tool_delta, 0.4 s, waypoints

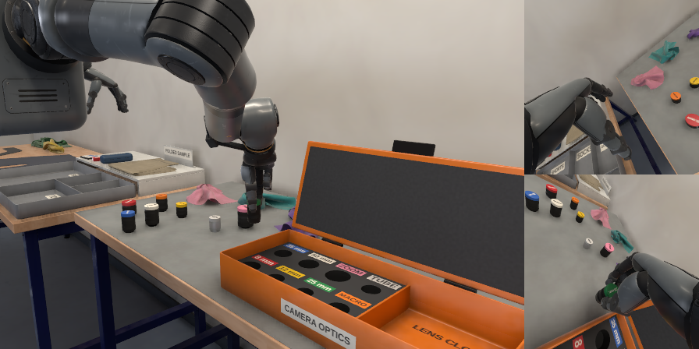R -20 256 890, 0 100 1, 4 -1 100, 22, tips 17 25 124, 25 64 125, 6 64 124, -13 42 56. L -502 78 1366, 0 100 1, -74 1 -68, 96, tips 17 13 122, 29 -106 123, 6 -107 125, -18 -107 121. Camera 397, 0 21 98, 100 0 0

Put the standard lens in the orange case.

R436347502501500501485t502513497i499493498m500494498r500500500 L499500500
